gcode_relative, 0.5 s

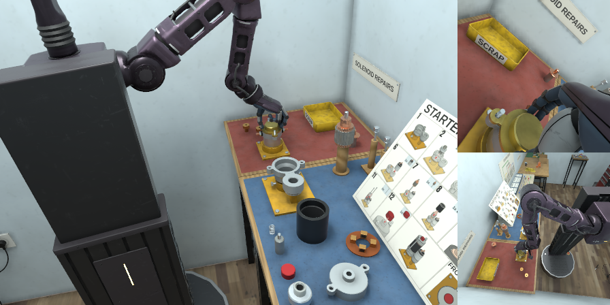R 115 -507 97, 0 0 -100, -23 -97 0, 48, tips 13 9 104, 20 69 105, 6 69 105, -8 34 55, -18 33 50. Base. Camera -776 -179 645, 81 -16 -56, -27 -96 -11

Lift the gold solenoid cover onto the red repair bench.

G91 G1 X0.0 Y0.0 Z0.0 A0.0 B0.0 C0.0 S37.9
M100 (thumb) 0.0 5.6 0.0
M100 (index) 0.0 -6.0 0.1
M100 (middle) 0.0 -5.6 0.0
